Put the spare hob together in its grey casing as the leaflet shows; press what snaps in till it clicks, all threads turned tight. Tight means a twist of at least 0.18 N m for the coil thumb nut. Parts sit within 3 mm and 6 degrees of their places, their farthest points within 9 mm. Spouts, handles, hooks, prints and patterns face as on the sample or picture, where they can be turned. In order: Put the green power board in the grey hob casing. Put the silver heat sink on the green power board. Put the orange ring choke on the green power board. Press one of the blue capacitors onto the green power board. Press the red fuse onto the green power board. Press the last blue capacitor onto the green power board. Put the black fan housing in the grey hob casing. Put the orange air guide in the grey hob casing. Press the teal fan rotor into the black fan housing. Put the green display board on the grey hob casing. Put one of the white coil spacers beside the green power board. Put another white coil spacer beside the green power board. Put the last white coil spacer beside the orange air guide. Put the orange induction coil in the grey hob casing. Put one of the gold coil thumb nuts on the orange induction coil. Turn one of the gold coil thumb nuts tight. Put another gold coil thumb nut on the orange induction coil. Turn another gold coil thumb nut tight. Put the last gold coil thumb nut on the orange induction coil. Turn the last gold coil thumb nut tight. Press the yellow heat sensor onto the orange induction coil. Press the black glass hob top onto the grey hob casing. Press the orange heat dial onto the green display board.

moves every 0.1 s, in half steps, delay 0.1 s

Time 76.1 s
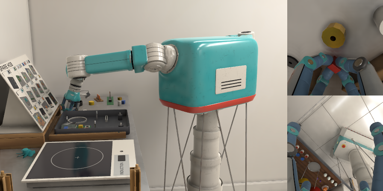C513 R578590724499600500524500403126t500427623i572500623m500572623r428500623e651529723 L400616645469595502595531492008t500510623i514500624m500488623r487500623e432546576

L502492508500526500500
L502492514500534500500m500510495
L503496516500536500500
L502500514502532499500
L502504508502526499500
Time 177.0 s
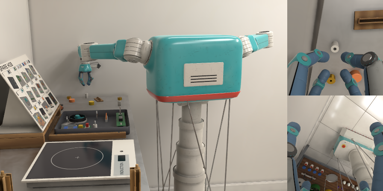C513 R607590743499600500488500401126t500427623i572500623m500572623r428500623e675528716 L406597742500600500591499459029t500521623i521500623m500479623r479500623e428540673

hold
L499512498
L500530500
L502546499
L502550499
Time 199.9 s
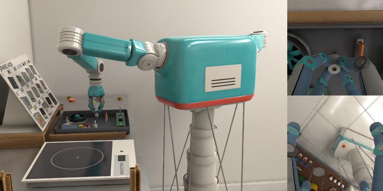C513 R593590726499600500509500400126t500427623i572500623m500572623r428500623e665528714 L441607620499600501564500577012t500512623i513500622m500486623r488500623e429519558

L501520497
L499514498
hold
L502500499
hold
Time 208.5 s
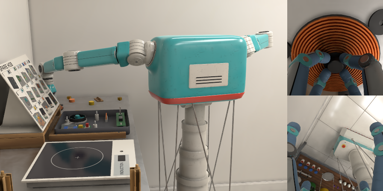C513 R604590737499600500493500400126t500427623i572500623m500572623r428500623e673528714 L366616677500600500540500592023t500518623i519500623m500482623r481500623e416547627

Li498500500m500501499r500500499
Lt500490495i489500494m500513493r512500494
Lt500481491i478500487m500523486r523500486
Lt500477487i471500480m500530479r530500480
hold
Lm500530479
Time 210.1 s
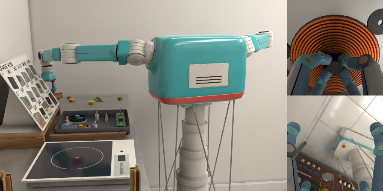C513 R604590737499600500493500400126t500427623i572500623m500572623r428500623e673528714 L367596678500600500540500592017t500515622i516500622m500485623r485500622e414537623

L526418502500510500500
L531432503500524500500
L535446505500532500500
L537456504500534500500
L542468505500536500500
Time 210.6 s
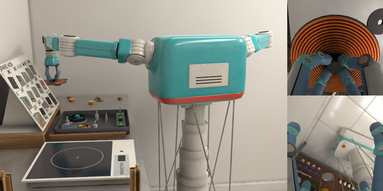C513 R604590737499600500493500400126t500427623i572500623m500572623r428500623e673528714 L375576679500600500553500585017t500515622i516500622m500485623r485500622e414528618

L548478506500536500500
L559488508500536500500
L570494510502534499500
L583496510502534499500
L588496511500534500500
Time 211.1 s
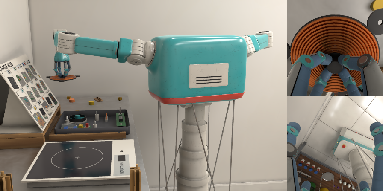C513 R604590737499600500493500400126t500427623i572500623m500572623r428500623e673528714 L389572681500600500578500563017t500515622i516500622m500485623r485500622e414524613

L588498511500532500500
L583504510499530498500
L563510507500518497500
L543516506502506499500e500500500
L523510501
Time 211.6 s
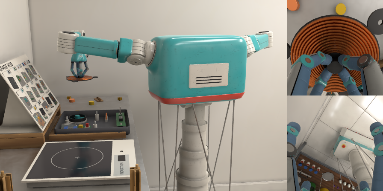C513 R604590737499600500493500400126t500427623i572500623m500572623r428500623e673528714 L411574684500600500592500540017t500515622i516500622m500485623r485500622e414524612

L507500500500500500500
hold
hold
B499500501
B490500507
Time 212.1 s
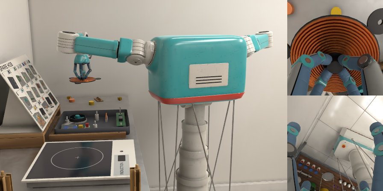C513 R604590737499600500493500400126t500427623i572500623m500572623r428500623e673528714 L413576685500600500592500540017t500515622i516500622m500485623r485500622e414524613

B476500520
R502494492 L502492489 B462499533
B454500539
L501496494 B452501541
Lt500480488i471500480 B459502541
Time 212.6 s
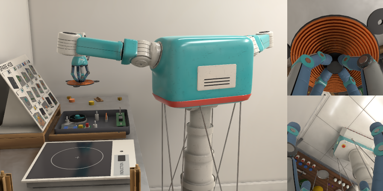C513 R602589725499600500500500400126t500427623i572500623m500572623r428500623e672528708 L415576660500600500589500546017t500515622i516500622m500485623r485500622e421524588

B473503534
hold
L499498507
R499500503
hold
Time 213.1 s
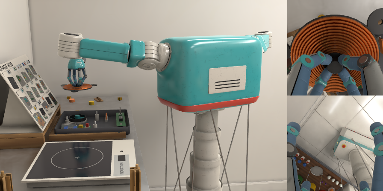C513 R597590717499600500508500400126t500427623i572500623m500572623r428500623e669528705 L416576637500600500585500553017t500515622i516500622m500485623r485500622e427524566

L504492494
hold
hold
hold
hold
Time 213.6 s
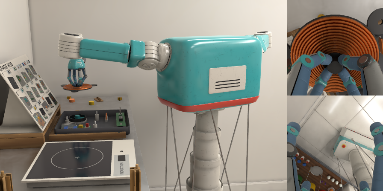C513 R597590717499600500508500400126t500427623i572500623m500572623r428500623e669528705 L416576637500600500585500553017t500515622i516500622m500485623r485500622e427524566

L508504480500492500500 B500500500
L515514463500482500500
L524524444500472500500
L530530434500466500500
L532532429500462500500
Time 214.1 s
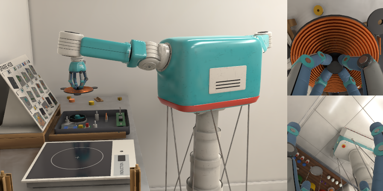C513 R597590717499600500508500400126t500427623i572500623m500572623r428500623e669528705 L419580630500600500578500563017t500515622i516500622m500485623r485500622e429521559

L532532429500464500500
L533534426499464498500
L533536423499466498500
L531534427500468500500
L527534433500472500500
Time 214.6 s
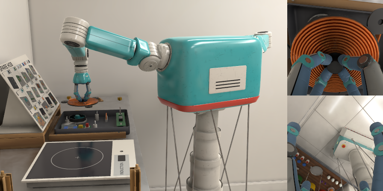C513 R597590717499600500508500400126t500427623i572500623m500572623r428500623e669528705 L427590611500600500553500585017t500515622i516500622m500485623r485500622e437509545

L519532453500484500500
L513528471
L507516488
hold
hold
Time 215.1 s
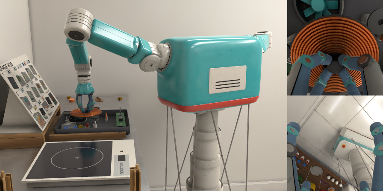C513 R597590717499600500508500400126t500427623i572500623m500572623r428500623e669528705 L432599600500600500541500591017t500515622i516500622m500485623r485500622e441503542

hold
L498506501499502498500
L498516501499504498500
L498518501499504498500
L500512500
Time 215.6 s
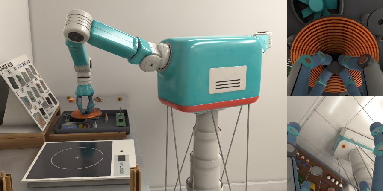C513 R597590717499600500508500400126t500427623i572500623m500572623r428500623e669528705 L431601600501600499542500591017t500515622i516500622m500485623r485500622e440505543

hold
hold
hold
L502506499
L502514499
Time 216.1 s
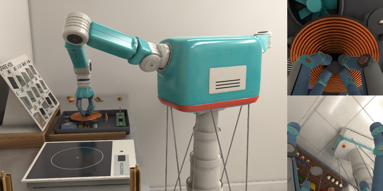C513 R597590717499600500508500400126t500427623i572500623m500572623r428500623e669528705 L431603600501600499543500590017t500515622i516500622m500485623r485500622e439506543

L500514500
L500510500
Li471501479r528501481
hold
hold
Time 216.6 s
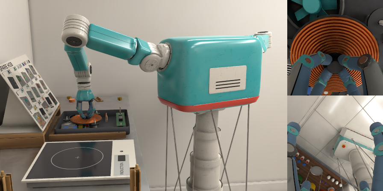C513 R597590717499600500508500400126t500427623i572500623m500572623r428500623e669528705 L431606600501600499543500590017t500515622i516500622m500485623r485500622e438509544

L501500497t500485492i477501486m500523486r522501487
Lt500495497i491500496m500509496r508500496
Lt500501500i501500500m500499500r499500500
Lt500502500i502500500m500498500r498500500
Lt500503500i503500500m500497500r497500500
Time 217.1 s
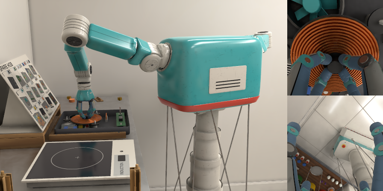C513 R597590717499600500508500400126t500427623i572500623m500572623r428500623e669528705 L431606600501600499543500590020t500517623i517500622m500484623r483500623e438509544

Lt500504500i504500500m500496500r497500500
Lt500507500i508500500m500491500r493500500
L500498500t500508501i509500501m500490501
Lt500507500i509500501m500491500
Lt500505500i505500501m500495500
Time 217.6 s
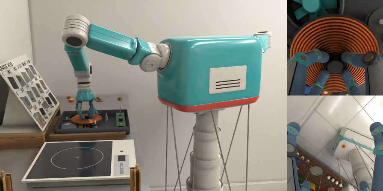C513 R597590717499600500508500400126t500427623i572500623m500572623r428500623e669528705 L432606600501600499543500590034t500524623i523500622m500477623r477500623e438509544

Lt500503500i504500501m500498500
Lt500495499i495500499m500507498r506500498
L499494498t500486496i483500494m500519493r518500493
L499480498t500479491i473500486m500528486r527500486
L499466503t500483492i476500487m500523488
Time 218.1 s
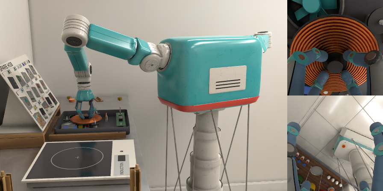C513 R597590717499600500508500400126t500427623i572500623m500572623r428500623e669528705 L431606600501600499543500590030t500523621i521500621m500479621r481500621e438509544

L493466521500496500500t500511505i512500505m500486507r486500505
L483474542500490500500t500517507i514500505m500478511r484500505
L476484554500480500500t500514506i516500506r484500506
L474490560500468500500i506500502r494500502
L474494560501464502500r501500500
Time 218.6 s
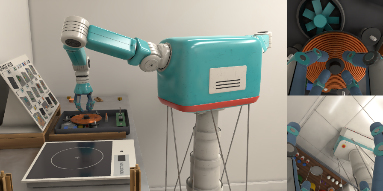C513 R597590717499600500508500400126t500427623i572500623m500572623r428500623e669528705 L428600608502600499536500593034t500525623i525500623m500478622r474500623e436511546

L473498562501464502500r502500499
L474498560498462501500
L476498556498462501500
L478498555501464502500e484536544
L478498555501464502500e486530545
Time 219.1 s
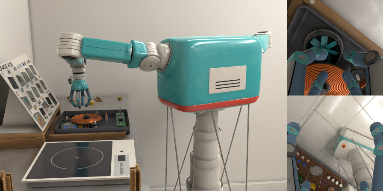C513 R597590717499600500508500400126t500427623i572500623m500572623r428500623e669528705 L421599624502600499502501600038t500526623i526500623m500475623r475500623e429524556

L476498554501462502500e488530548
L476498554501462502500
L477498554499462503500
L477498554498464501500
L478498555500464500500
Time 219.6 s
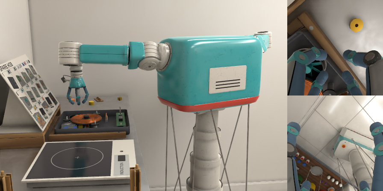C513 R597590717499600500508500400126t500427623i572500623m500572623r428500623e669528705 L415599639501600500467500594038t500526623i526500623m500474623r475500623e426533569

L479498553501464502500
L482498545501468502500
L486496534501478502500
L491496518501488502500
hold
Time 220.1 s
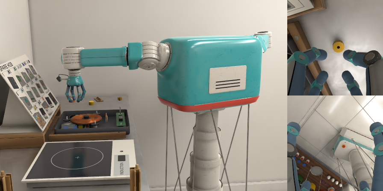C513 R597590717499600500508500400126t500427623i572500623m500572623r428500623e669528705 L409599652501600500441500581038t500526623i526500623m500474623r475500623e426538582

hold
hold
L502514499
L502532499
L502546499
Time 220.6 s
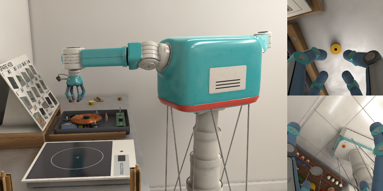C513 R597590717499600500508500400126t500427623i572500623m500572623r428500623e669528705 L409600653500600500439500580038t500526623i526500623m500474623r475500623e426539583

L502550499
L504548500
L502540499500500500500
L501528497
L502520499
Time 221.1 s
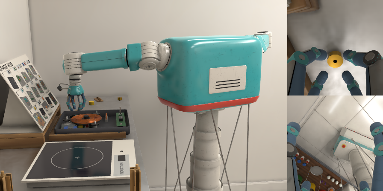C513 R597590717499600500508500400126t500427623i572500623m500572623r428500623e669528705 L409613653500600500440500580038t500526623i526500623m500474623r475500623e427545585

L500510500
hold
hold
hold
Lt500494500i494500500m500505500r504500500
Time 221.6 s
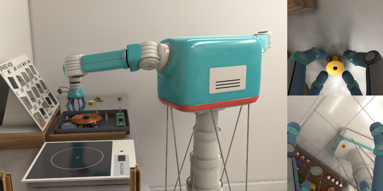C513 R597590717499600500508500400126t500427623i572500623m500572623r428500623e669528705 L409616653500600500440500580038t500526623i526500623m500474623r475500623e427546585

hold
Lt500494500i494500500m500505500r505500500
Lt500494500i494500500m500505500r505500500
Lt500494500i494500500m500505500r505500500
Lt500499499i494500499m500505500r505500500
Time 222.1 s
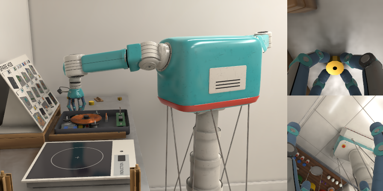C513 R597590717499600500508500400126t500427623i572500623m500572623r428500623e669528705 L409616653500600500440500580026t500519624i520500624m500480623r480500623e427546585

Lt500495498i493500497m500506498r505500498
Lt500488494i484500491m500516492r515500492
Lt500482490i476500485m500524485r523500486
Lt500482490i474500484m500526484r525500485
Li476500485m500526484r525500485
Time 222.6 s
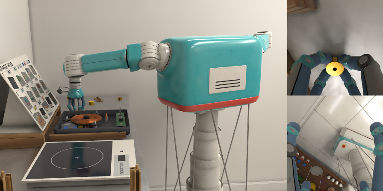C513 R597590717499600500508500400126t500427623i572500623m500572623r428500623e669528705 L409616653500600500440500580021t500516623i516500623m500481623r482500623e427546585

Li477500486
hold
hold
L502480499
L501460497
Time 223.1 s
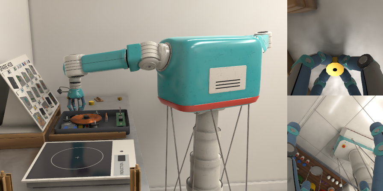C513 R597590717499600500508500400126t500427623i572500623m500572623r428500623e669528705 L409616653500600500440500580020t500515623i516500622m500481623r482500623e427546585

L499436489
L501424479500496500500
L500430469500480500500
L502448459500460500500
L500464451500442500500
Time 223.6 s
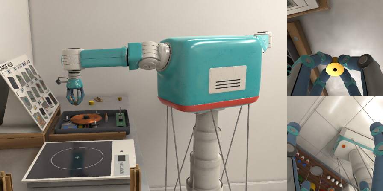C513 R597590717499600500508500400126t500427623i572500623m500572623r428500623e669528705 L409602649500600500435500576020t500515623i516500622m500481623r482500623e426538580

L499476449499432498500
L499486445499426498500i477499487m499526484r526499484
L502492441500424500500t500484491i477499487m499526484r526499484
L501496439498424501500i477499487m499526484r526499484
L501496439500426500500i477499487m499526484r526499484
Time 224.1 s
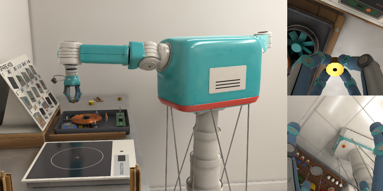C513 R597590717499600500508500400126t500427623i572500623m500572623r428500623e669528705 L409596636500600500403500524020t500515623i516500623m500481623r482500623e427531566

L501496439500426500500i477499486m498526483r526499484
L501496439499424498500i477499486m498526483r526499484
L501498439499424498500i477499487m498526484r526499484
L500498437498426501500i477499487m498526484r526499484
L502498432498428501500i477499487m498526484r526499484
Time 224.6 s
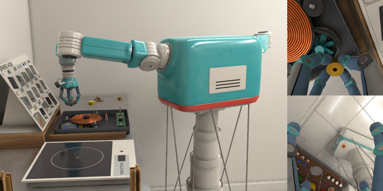C513 R597590717499600500508500400126t500427623i572500623m500572623r428500623e669528705 L409596619500600500410500456020t500515623i516500623m500482623r482500623e430521554

L502498428500428500500i478499487m498526484r526499484
L502498432500432500500i478499487m498526484r526499484
L499500440500442500500i478499487m498526484r526499484
L500510455499466498500i478498487m498526484r526499484
L500516469499488498500i478498487m498526484r526498484
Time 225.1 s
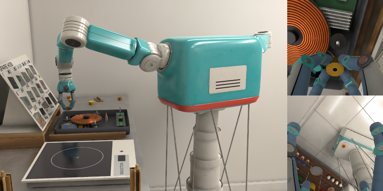C513 R597590717499600500508500400126t500427623i572500623m500572623r428500623e669528705 L410596602500600500454500411020t500515623i516500623m500482623r482500623e437509545

L500512482500498500500i478498487m498526484r526498484
Li478498487m498526484r526498484
Li478498487m497526484r526498483
Li478498487m497526484r526498483
L502498499500498500500t499484491i478498487m497526484r525498484
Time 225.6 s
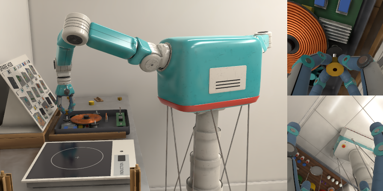C513 R597590717499600500508500400126t500427623i572500623m500572623r428500623e669528705 L409599598500600500459500409020t500515623i516500623m500482623r482500623e438507544

L502500499500488500500t499484491i478498487m497526484r525498484
L502502499501478502500t499484491i478498487m497526484r525498484
L501502502501472502500t499484491i478498487m497526484r525498484
L503502501501468502500t499484491i478498487m497526484r525498484
L502504499501468502500t499484491i478498487m497526484r525498484
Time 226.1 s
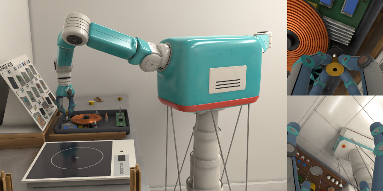C513 R597590717499600500508500400126t500427623i572500623m500572623r428500623e669528705 L410600598499600501472500404020t500515623i516500623m500482623r482500622e438507544

L502504499501470502500t499484492i478498487m497526484r525498485
L502504499501472502500i478498487m497526483r525498484
L502504499501476502500t499484491i478498487m497526483r525498484
L500508500501486502500t499484491i478498487m497526484r525498484
L500510500t499484491i478498487m497526484r525498484
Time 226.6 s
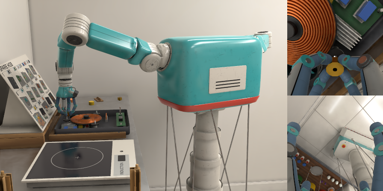C513 R597590717499600500508500400126t500427623i572500623m500572623r428500623e669528705 L410602598497600501498501400020t500516623i516500623m500482623r482500622e438508544

L502508499t499484491i478498487m497526484r525498484
L500502500502500499500t499484491i478498487m497526484r525498484
Lt499484491i478498487m497526484r525498484
L500496500500500500500t499484491i478498487m497526484r525498484
Li478498488m497526484r525498485
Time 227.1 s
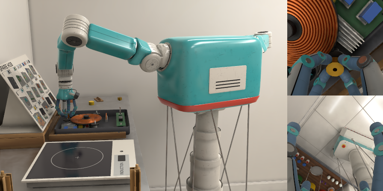C513 R597590717499600500508500400126t500427623i572500623m500572623r428500623e669528705 L410604598497600502501502400020t500516623i516500623m500482623r482500622e438509544

Li478497488m497526484r525498485
Li479497488m496526484r526498485
L500500500t499485491i478497487m496526484r526498484
L500504500t499485491i478497487m496526484r526498484
L502506499t499485492i479497488m496526484r526498484
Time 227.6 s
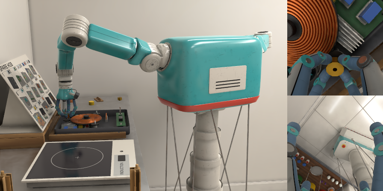C513 R597590717499600500508500400126t500427623i572500623m500572623r428500623e669528705 L410604598497600501501501400020t500516623i516500623m500482623r482500622e437509545

L500504500500504500500t499485492i479497488m496526484r526498484
L500500500500522500500t499485492i479497488m496526484r526498484
L500500500502546499500t499485492i479497488m496526484r526498484
L500500500502574499500t499485492i479497488m496526484r526498484
L497500499502596499500t499485492i479497488m496526484r526497484
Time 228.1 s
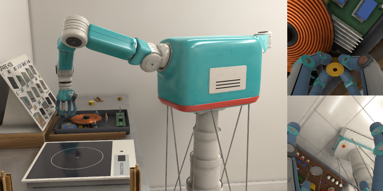C513 R597590717499600500508500400126t500427623i572500623m500572623r428500623e669528705 L410605598498600502484501401020t500516623i516500623m500482623r482500622e437509545

L497500499500606500500t499485492i479497488m496526484r526497484
L498500501500606500500t499485492i479497488m496526484r527498483
L498500501502608499500t499485492i479497488m496526484r526497484
L498500501502606499500t499485492i479497488m496526484r526497484
L498500501503606501500t499485492i479497488m496526484r526497484
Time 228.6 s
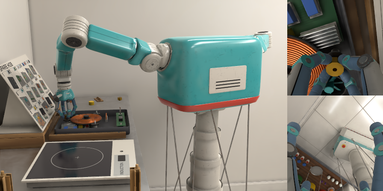C513 R597590717499600500508500400126t500427623i572500623m500572623r428500623e669528705 L409605598500600503411502454020t500516623i516500623m500482623r482500622e437510545

L498500501502604499500t499485492i479497488m496526484r526497483
L498500501502606499500t499485492i479497488m496526484r527497483
L498500501502606499500t499485492i479497488m496526484r526497484
L498500501503606501500t499485492i479497488m496526483r526497484
L499500503500606500500t499485492i479497488m496526483r526497484
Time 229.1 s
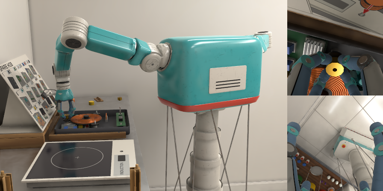C513 R597590717499600500508500400126t500427623i572500623m500572623r428500623e669528705 L409605598503600502412502547020t500516623i516500623m500481623r482500622e436511545

L499500503500606500500t499485492i480497488m496527483r526497484
L499500503502606499500t499485492i480497489m496526484r526497484
L499498503502606499500t499486492i480497489m496527484r526497484
L499498503502606499500t499486492i480497489m496527483r526497484
L501498502502604499500t499486492i480497489m496527483r526497484
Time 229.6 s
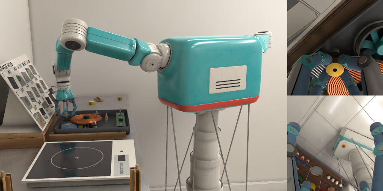C513 R597590717499600500508500400126t500427623i572500623m500572623r428500623e669528705 L409605599503600498490502599020t500515623i516500623m500481623r482500622e435512546

L501498502503604501500t499486493i480497489m496527484r526497484
L501498502502606499500t499486493i480497489m496527484r526497484
L501498502502606499500t499486493i481497490m495527484r526497484
L501498502502606499500t499486492i481497489m495527483r526497483
L501498502503606501500t499486493i481497490m495527483r526497484
